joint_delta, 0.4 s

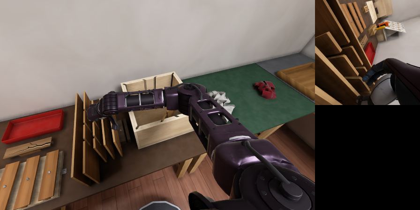R joints 69 22 -88 91 42 -46 -3, 562 56 239, 48 -13 -87, 25 97 0, 28, tips 12 19 105, 20 60 106, 5 59 105, -8 33 55, -18 33 50. Torso joints 826. Base. Head -24 49. Camera 122 -33 745, 60 -27 -76, -41 -91 0

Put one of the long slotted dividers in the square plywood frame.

R519357469326629574357500t500500500i500500500m500500500r500500500l500500500 B500500500 E501500
